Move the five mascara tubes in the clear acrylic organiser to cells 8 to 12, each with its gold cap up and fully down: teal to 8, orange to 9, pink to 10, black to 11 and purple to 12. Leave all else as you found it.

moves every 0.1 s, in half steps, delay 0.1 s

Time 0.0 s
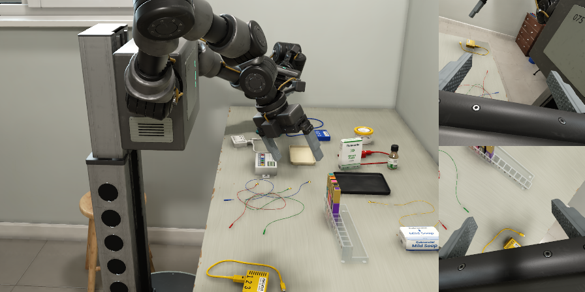C523 R547617506543590503568469433110e478525465 L538605611454511412412483544110e535631716

hold
R500494500 L500494500
R500482500e500482500 L500482500e500482500
R500464500e500464500 L500464500e500464500
R500450500e500452500 L500450500e500452500
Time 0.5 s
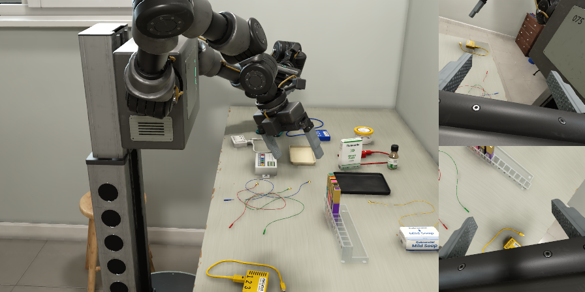C523 R547613506543590503568470433110e478522465 L538601611454511412412483544110e536628716

R498444500e494450501 L498444500e504450499
R500446500e494450501 L500444500e502450498
R500452500e500452502 L500452500e500452500
R500456500e502454500 L500456500e500454502
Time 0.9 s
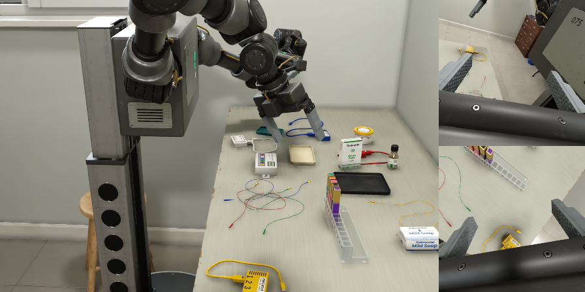C523 R547603506543590503568470433110e477512465 L538591611454511412412483544110e536618715

R500458500e502456498 L500460500e498456502
R500470500e508464497 L500470502e494464501
hold
L500498500
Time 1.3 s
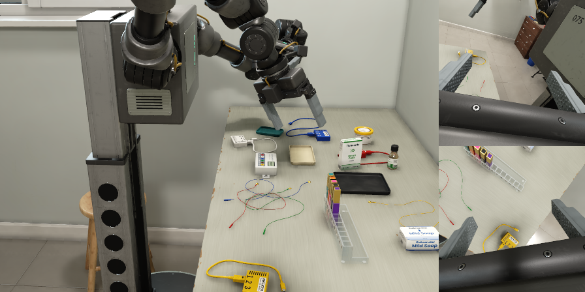C523 R547597506543590503568469433110e479505465 L538585612454511412412483544110e535611716

R500502500
hold
hold
hold
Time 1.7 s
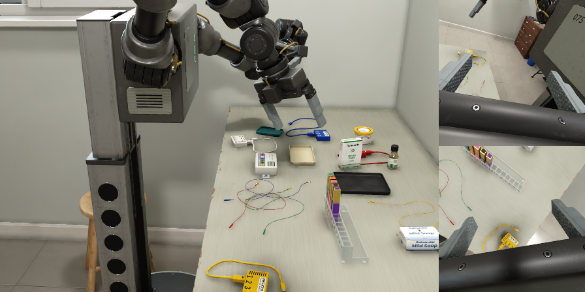C523 R547597506543590503568470433110e478505465 L538585611454511412412483544110e535612716

B500500496
B501500486
B502500473
R498500498 B502500462
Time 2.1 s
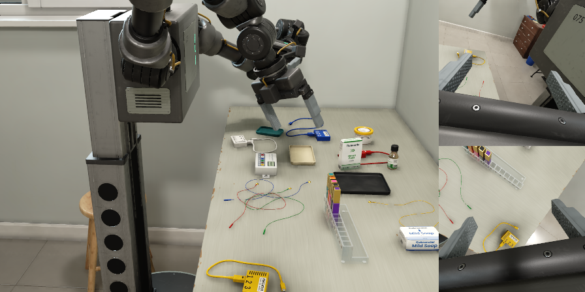C523 R543597502543590501565469431110e474505463 L539585608451511414413483547110e540612712

B502500452
R496500498 L499498496 B503500443
B504500434
R498500498 L500500498 B504500429
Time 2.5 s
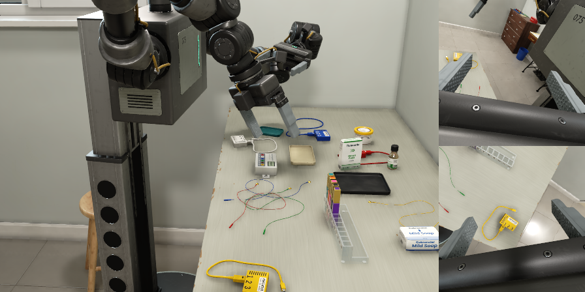C523 R527597487543590494553470421110e452505461 L540585592437511423422483561110e559611695

B504500425
B505500423
B505500420
B504500422
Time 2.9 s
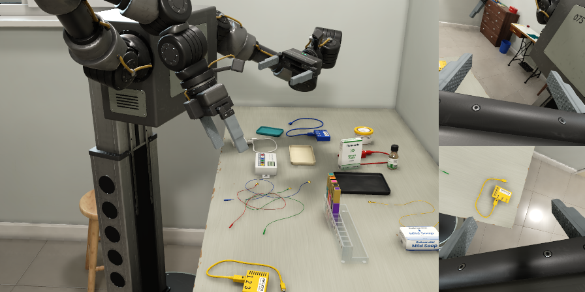C523 R500597472541590485533470411110e421505463 L538585571421511440439483577110e580612666

B504500427
B504500432
B504500436
B503500446
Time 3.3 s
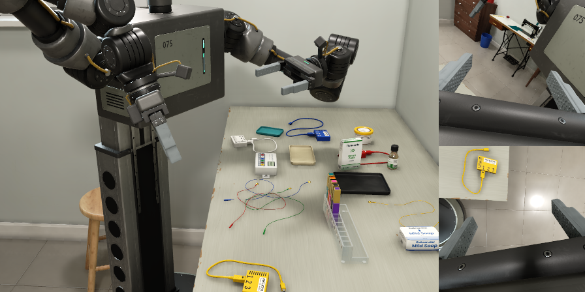C523 R474597463537590476514470406110e394505471 L531585552410511457456483588110e592612637

B503500456
R502498502 B502500466
R504498502 B501500476
L501500504 B501500488
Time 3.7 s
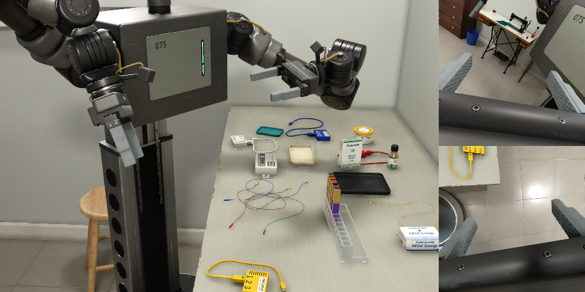C523 R460597461534590473504470405110e382505478 L526585543406511467466483592110e596611621

hold
R504500501
L502500500
R500500500
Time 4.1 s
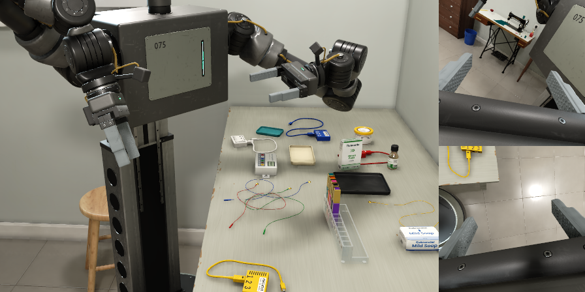C523 R460597461534590472503470405110e382505478 L526585543406511468466483593110e596612620

hold
hold
hold
L506506501504494497497
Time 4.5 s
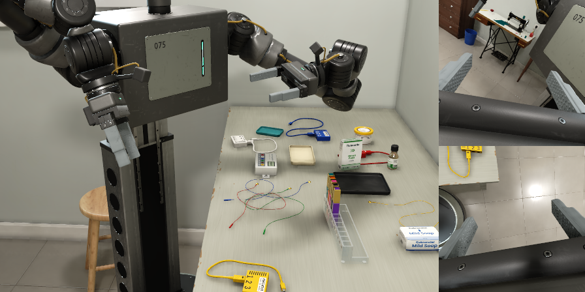C523 R460597461534590472503470405110e382505478 L526585543406511468466483593110e596611620

L512514500509488491494
L522528501514482486500
L530540504518478482493
L542552505523474481500
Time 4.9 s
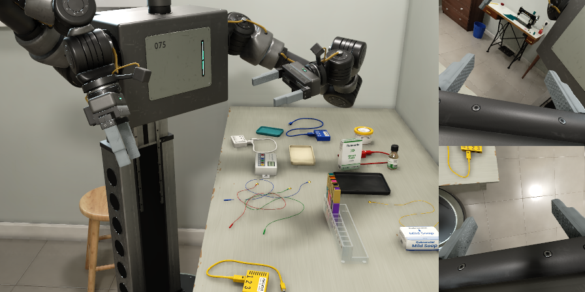C523 R460597461534590472503470405110e382505478 L530590543411522459455479587101e598609625

L550560506523474479500
L554566507523474479500
L556568507523474479494
L555568509523474479500
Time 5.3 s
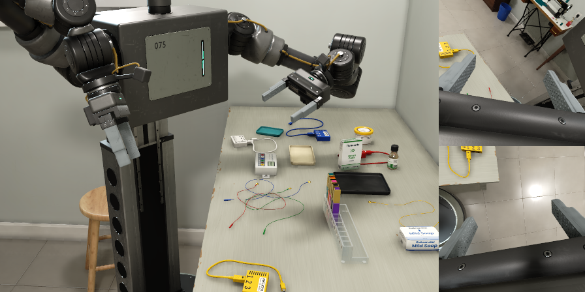C523 R460597461534590472503470405110e382505478 L540603544424541449437474573095e600604634

L555564509521474478500
L557564511521474478500
L557566511523472479494e508470529
L559566511523472479500e511460528
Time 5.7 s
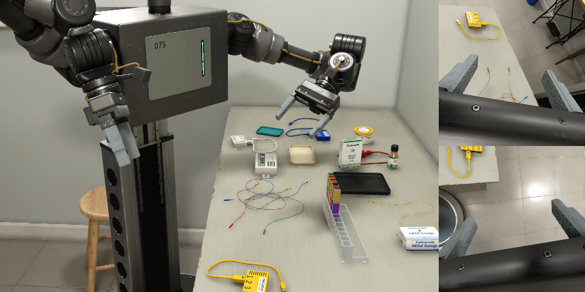C523 R460597461534590472503470405110e382505478 L551616546441558445422474556089e601600640

L559564511523474479500e511458522
L559562511521474478500e508466515
L559564511523474479494e507472505
L559562513523472479500e508474501
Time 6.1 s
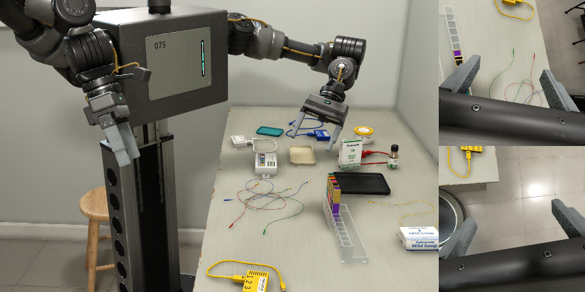C523 R460597461534590472503470405110e382505478 L563629548460574446410479537083e603593643

L555556513523474479500e509474491
L551550512523474479500e510472481
L545542512523474479500e512472471
L535534510521474478500e511472461
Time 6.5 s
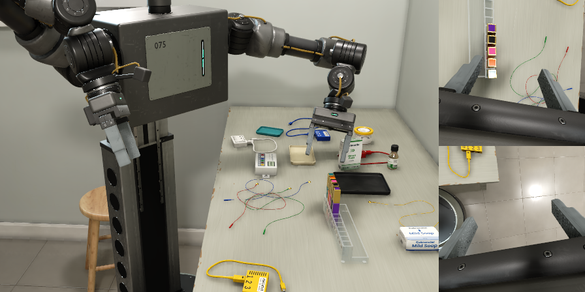C523 R460597461534590472503470405110e382505478 L574639551481586453402488517083e604588640

L529526508521474478497e512472453
L521518507518478482500e509474449
L516512504514484488500e506478456
L508506503509492493500
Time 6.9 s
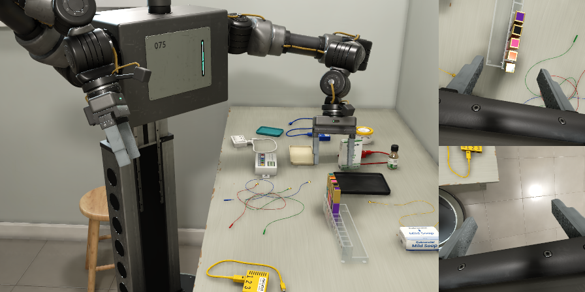C523 R460597461534590472503470405110e382505478 L578643552498592462400498502080e606583632

L504502502502496496500
hold
L500500502500500500500
hold
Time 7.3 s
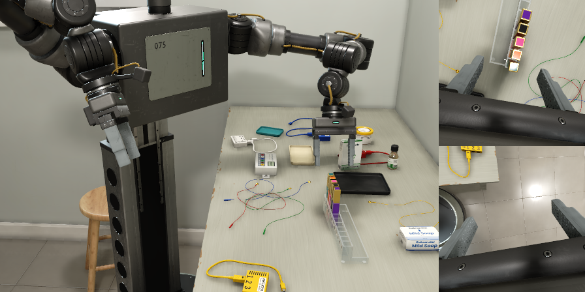C523 R460597461534590472503470405110e382505478 L579644552500593463400500500080e606583630

hold
hold
L496506499500500500460
L494518499500500500460e500498498
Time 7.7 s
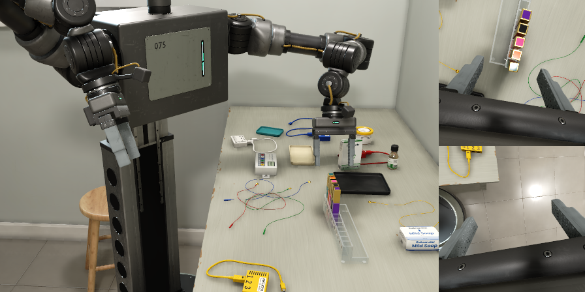C523 R460597461534590472503470405110e382505478 L579644552500593463400500500080e606583630

L492538499500502500460e500498500
L494552499500502500460e500500502
L496562501500502500467e497520508
L498564502e495528507
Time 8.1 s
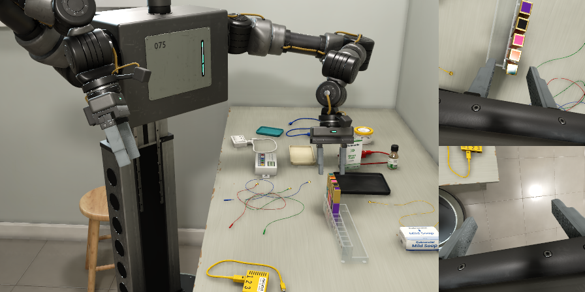C523 R460597461534590472503470405110e382505478 L577653552500593464400500501033e606584630

L500556502e493532507
L500544500
L500528500
L500518500
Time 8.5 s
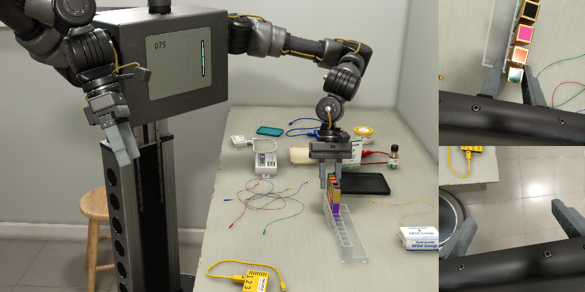C523 R460597461534590472503470405110e382505478 L577663552500593464400500502028e605589631

L500508500
hold
hold
L500500500500502500472
hold
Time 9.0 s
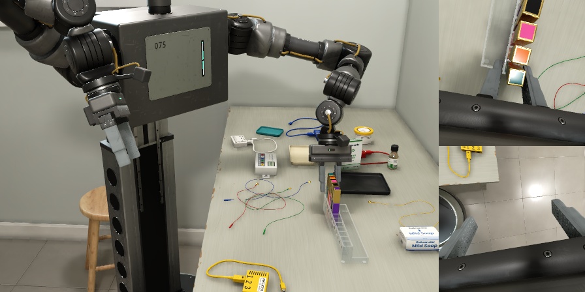C523 R460597461534590472503470405110e382505478 L577664552499593463400500502028e605590631

L500500500500500500500
hold
hold
hold
L498486500
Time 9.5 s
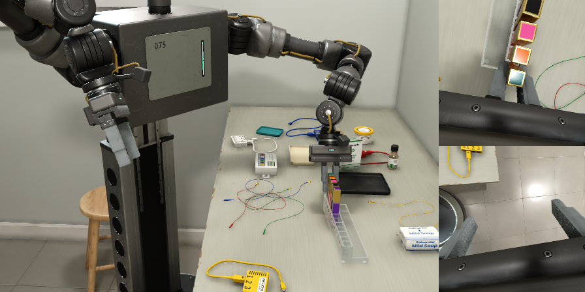C523 R460597461534590472503470405110e382505478 L577664552499593463400500502015e605590631

L498468500
L500442500
L500426500
L494430501e509444489
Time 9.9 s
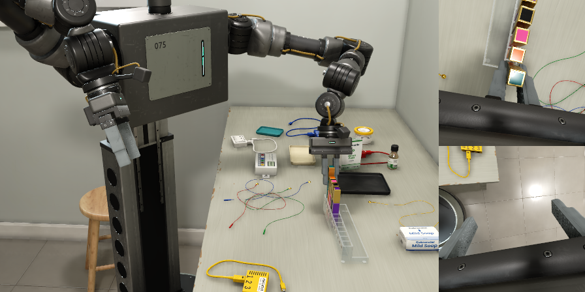C523 R460597461534590472503470405110e382505478 L577654552500593463400500502015e606584631

L484444502e508442483
L466466498e507452473
L453484488e502468452
L459494459e497482427
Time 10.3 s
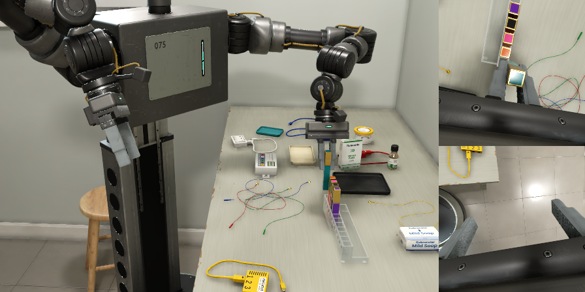C523 R460597461534590472503469405110e382505478 L571646552500593463400500502015e607575625

L473498428e493494412
L486500403e488498404
L496500391e482500403
L510504390e481502415
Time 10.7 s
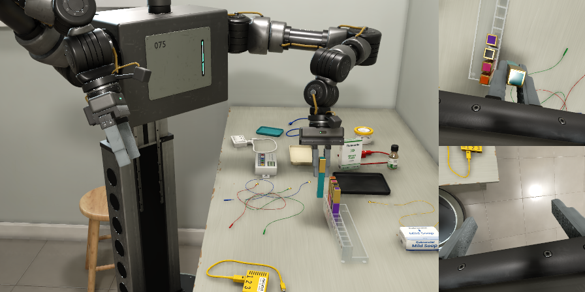C523 R460597461534590472503470405110e382505478 L568646535499593464400500502015e605574607

L523508400
L536512422
L541514445
L537512466
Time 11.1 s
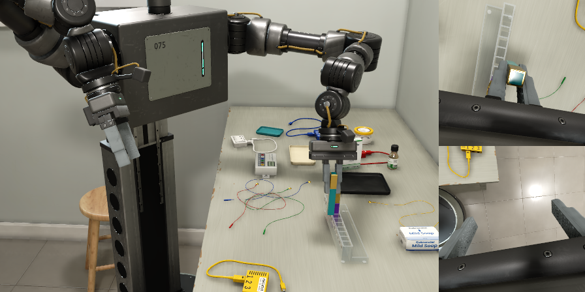C523 R460597461534590472503470405110e382505478 L573648518499593464400500502015e602575596

L525508481
L511504491
hold
L500500500
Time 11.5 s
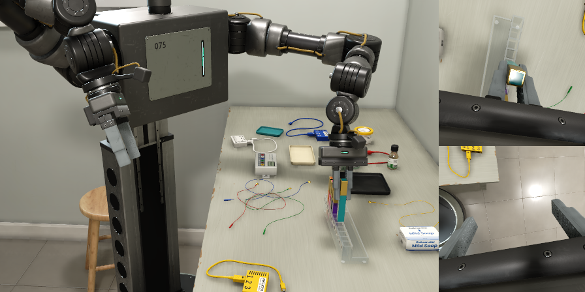C523 R460597461534590472503470405110e382505478 L576649515499593463400500502015e601576595

hold
hold
L502502500
L502506500
L500510500
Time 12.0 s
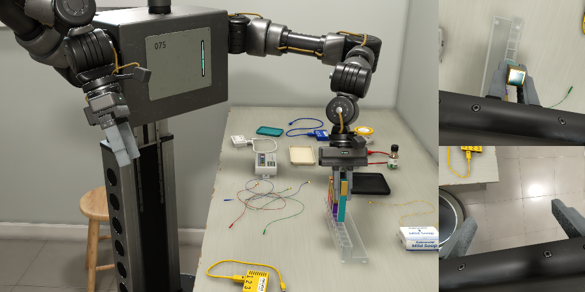C523 R460597461534590472503470405110e382505478 L577650515499593463400500502015e601577595

L500510500
L500510500
L500512500
L500512500
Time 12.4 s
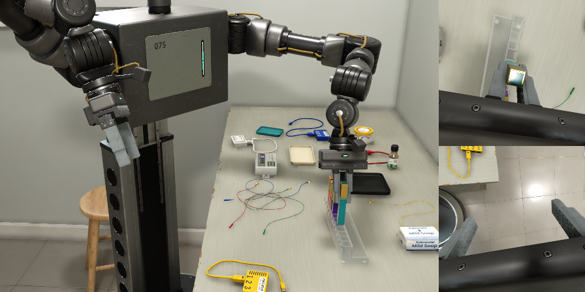C523 R460597461534590472503470405110e382505478 L577652515499593463400500502015e601578595

L500512500
L500508500
hold
hold
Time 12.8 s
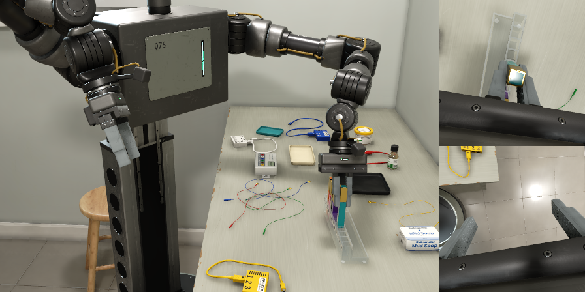C523 R460597461534590472503470405110e382505478 L577654515499593463400500502015e601579595

hold
L500506500
L500514500
L500528500
L500536500
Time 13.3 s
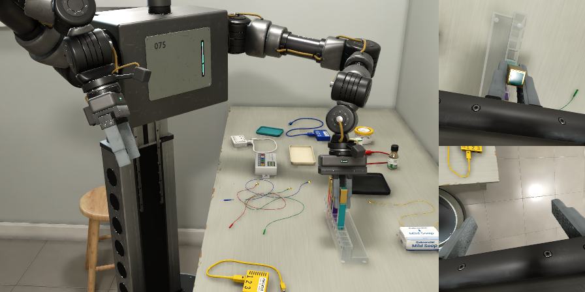C523 R460597461534590472503470405110e382505478 L577657515499593463400500502015e601581595

L500536500
L500530502
L500522502
L500514500500500500521
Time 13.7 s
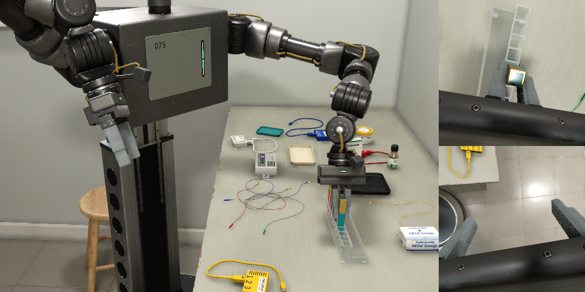C523 R460597461534590472503470405110e382505478 L577663515499593463400500502015e600585596

hold
L500502500
hold
hold
